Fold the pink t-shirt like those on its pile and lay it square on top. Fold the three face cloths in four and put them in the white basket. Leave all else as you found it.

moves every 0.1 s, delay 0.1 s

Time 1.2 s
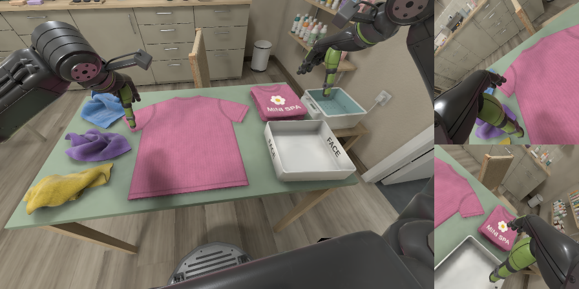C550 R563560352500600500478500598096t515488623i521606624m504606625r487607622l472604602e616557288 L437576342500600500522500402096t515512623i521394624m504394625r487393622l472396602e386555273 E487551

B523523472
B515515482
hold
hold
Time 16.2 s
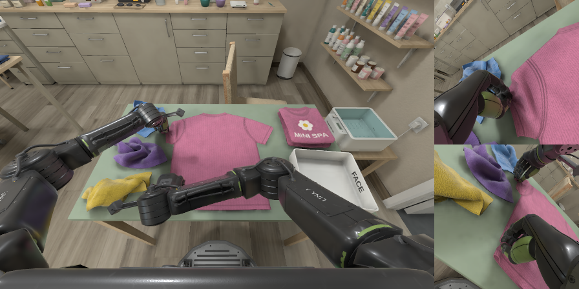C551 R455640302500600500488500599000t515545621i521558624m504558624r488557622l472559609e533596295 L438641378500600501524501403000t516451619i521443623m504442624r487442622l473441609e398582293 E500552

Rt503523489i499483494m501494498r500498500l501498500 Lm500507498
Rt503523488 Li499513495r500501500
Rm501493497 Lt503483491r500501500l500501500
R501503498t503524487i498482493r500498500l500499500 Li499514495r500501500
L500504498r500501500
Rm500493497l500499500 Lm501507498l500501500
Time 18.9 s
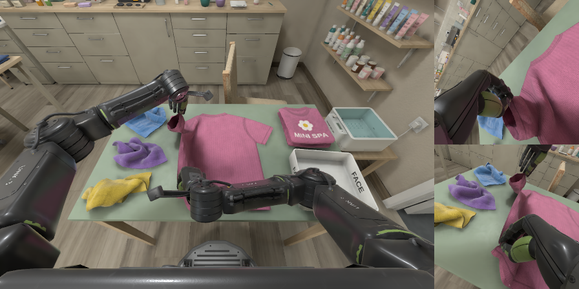C551 R467628302460591500496498600000t515546621i523557625m504557624r488553622l473554609e560604290 L461614379477597499497499400000t516449619i522444624m504443624r488447621l472445609e412570305 E500552

R512498499500501506500 L522495500499503503500
R509498499500501505500 L517497499500503502500
R505499499 L510498499500502501500
hold
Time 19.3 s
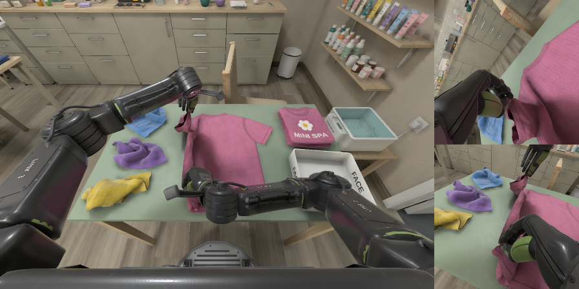C551 R471627302452588501497498600000t515546621i523557625m504557624r488553622l473554609e568604288 L470613379473596500493498400000t516449619i522444624m504443624r488447621l472445609e419568308 E500552

L500499499
hold
hold
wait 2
R502499499500500501500 L503499499500501501500
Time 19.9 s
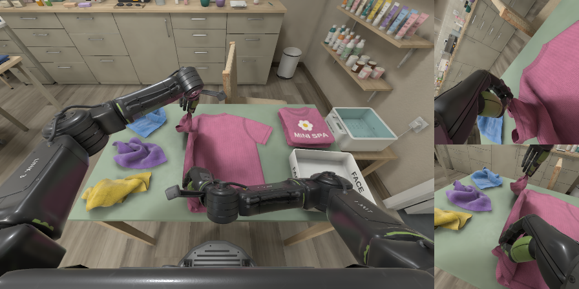C551 R471627303452588501497498600000t515546621i523557625m504557624r488553622l473554609e569604287 L470613380473596500492497400000t516449619i522444624m504443624r488447621l472445609e420568308 E500552

R504499499500500502500 L507499499
R506499499500500504500 L513499499500502502500
R508499499500500505500 L517499499500503503500
R509500499499501505500 L518499500500503503500
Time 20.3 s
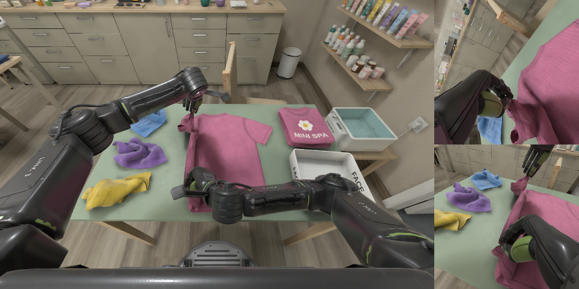C551 R473627303449586501497498600000t515546621i523557625m504557624r488553622l473554609e572604286 L474613379471596500490497401000t516449619i522444624m504443624r488447621l472445609e423568309 E500552

R509500499499501505500 L518499500500503503500
R509500499500501506500 L518500499499503503500
R509500499500501506500 L518501499499503503500
R508502499500501505500 L517503499499503503500
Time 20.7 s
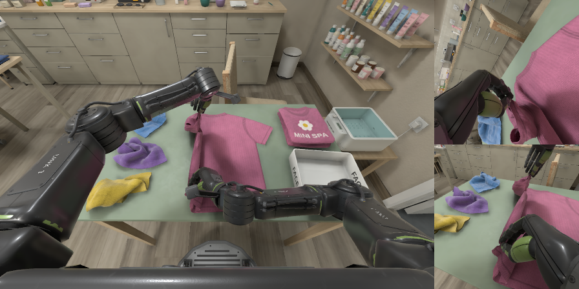C551 R477627302442581501499498600000t515546621i523557625m504557624r488553622l473554609e579605282 L481614380466594500486495401000t516449619i522444624m504443624r488447621l472445609e430567310 E500552

R508503500500500505500 L516505500499504503500
R508504499499500505500e517497492 L516507500500504502500
R508504500499501505500e516497492 L516509500500503502500
R508505499500501505500e515498489 L516510499499503503500
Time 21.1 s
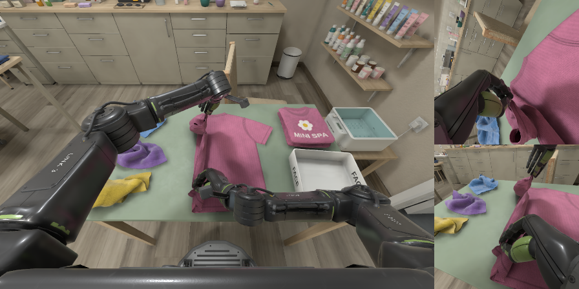C551 R480629303436577501500499600000t515546621i523557625m504557624r488553622l473554609e586605278 L489616380463593501481493402000t516449619i522444624m504443624r488447621l472445609e438568311 E500552

R508505499500501505500 L516511499499503503500
R507504499499501505500 L516513500499504503500
R507504500499500505500 L516515500498504503500
R507504500500500505500 L516516500498503503500
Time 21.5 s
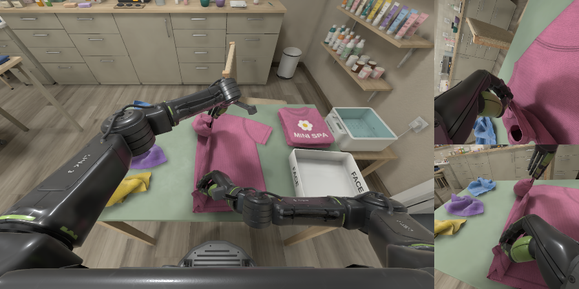C551 R483631303431572501501500600000t515546621i523557625m504557624r488553622l473554609e592604273 L495622380459591501477491403000t516449619i522444624m504443624r488447621l472445609e447569310 E500552

R507504499500501505500 L514516500499503503500
R505503499 L511512499500503502500
R503502499500500502500 L507508499500502501500
L502504499
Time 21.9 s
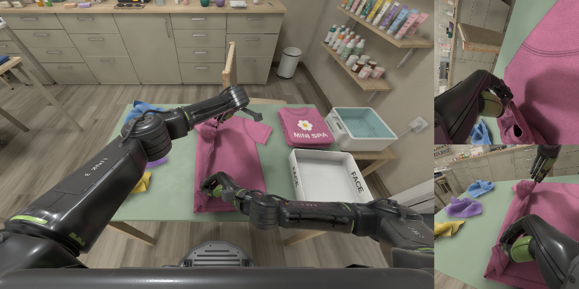C551 R486633303426567501501500600000t515546621i523557625m504557624r488553622l473554609e597604268 L501629380454589501472487405000t516449619i522444624m504443624r488447621l472445609e457571308 E500552

hold
hold
hold
hold
R498499499
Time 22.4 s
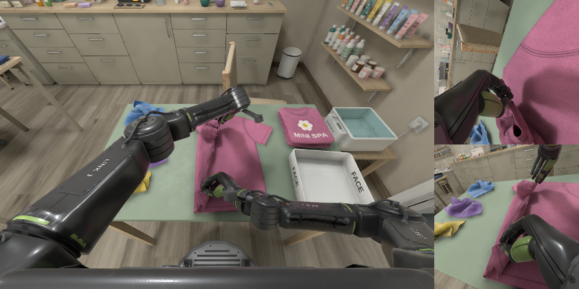C551 R486633303425567501501500600000t515546621i523557625m504557624r488553622l473554609e597604267 L502630380454589501472487405000t516449619i522444624m504443624r488447621l472445609e458572308 E500552

L498499499
hold
hold
hold
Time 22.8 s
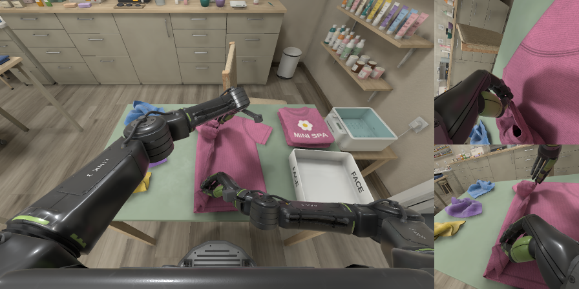C551 R486633303425567501501500600000t515546621i523557625m504557624r488553622l473554609e597604267 L501630380454589501472487405000t516449619i522444624m504443624r488447621l472445609e458572308 E500552

R498499499500500503500 L500498499500500502500
R497499499500500506500 L501498499500500504500
R497499499500500509500 L501498500500500505500
R496498499500500512500 L501498500500500506500
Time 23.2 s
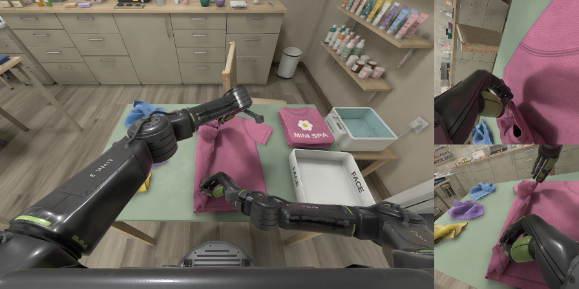C551 R485633303421562501501500600000t515546621i523557625m504557624r488553622l473554609e598604266 L502630380451587501473486405000t516449619i522444624m504443624r488447621l472445609e461572307 E500552

R495498499500501513500 L501498500500500506500
R495498498500501512500 L501498499500500506500
R495498498500500512500e500508485 L501498499501500507500
R495498499500500513500e499508484 L501498499501501507500
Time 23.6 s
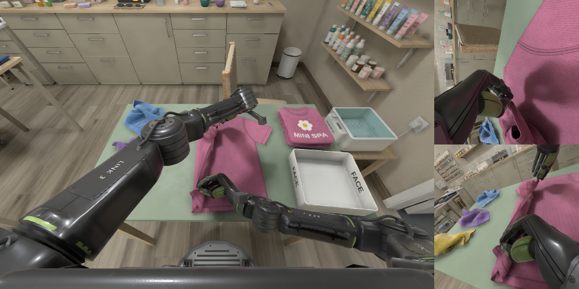C551 R483631303411546502502500600000t515546621i523557625m504557624r488553622l473554609e598608259 L502629381443582501474483405000t516449619i522444624m504443624r488447621l472445609e468570305 E500552

R495498499500500512500e496511480 L501498499500501505500
R495498499500500512500e494513477 L500497499500500503500
R496498499500500510500 L498498498501500502500
R496499498500500507500 L498498498501500502500
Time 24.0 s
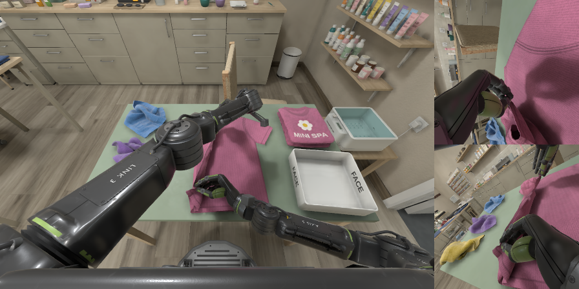C551 R481630303404529501502501600000t515546621i523557625m504557624r488553622l473554609e597612251 L503629381437578501475481405000t516449619i522444624m504443624r488447621l472445609e476569302 E500552

R497499499500501504500
hold
hold
hold
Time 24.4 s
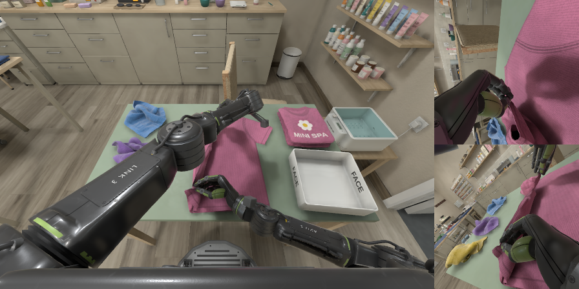C551 R480630303403524502502501600000t515546621i523557625m504557624r488553622l473554609e595615246 L503629381436577502475482405000t516449619i522444624m504443624r488447621l472445609e478569301 E500552

hold
R502500499 L498499498
R506500499i497483493 L498500498t503483491
R508500499t503513493i498490495m500497498r500504500l499504500 L498501498t502493496i498508496m500503498r500496501l500496500
R507500498t501498500i498498499m500501500r500507500l500506500 L499501498t500508502i499501499m500498500r500493500l500493500
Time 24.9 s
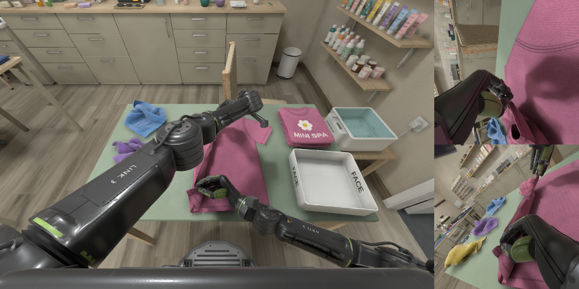C551 R482630303403524502503501600000t514546621i522557625m504557624r488553622l473554609e596614245 L502629381436577502475482405000t516449619i522444624m504443624r488447621l472445609e477569301 E500552

R506500499t501475503i500516500m500516501r500519500l499516500 L499501498t500528505i500483501m500487500r500480500l501484500
R505500499t501470503i499519500m500518501r500515500l500520500 Lt499532506i500482501m500486501r500484500l500484500
R504499499t501473502i500519500m500516501 Lt499529504i499484501m500484501l501488500
R504499499t500489500i500508500m500507500r500508500l501509499 Lt499513501r500493500l500491500
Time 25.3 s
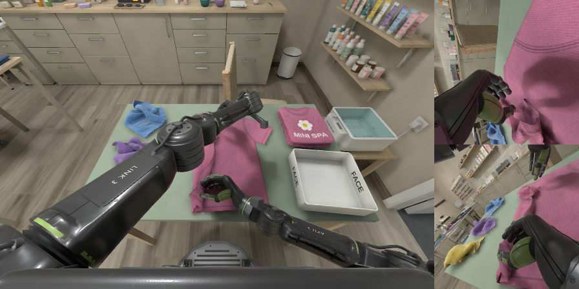C551 R485630303403524502502501600033t515524624i521572625m504572625r488569622l472572610e598613243 L502630381436577502475482405030t515475624i522429625m504431625r487429622l473429609e477570301 E500552

R504499499t500498500i500501500m500501500 Lt500504500m500495500l500495500
R504499499 Lt500499500
R506499499
R508499499
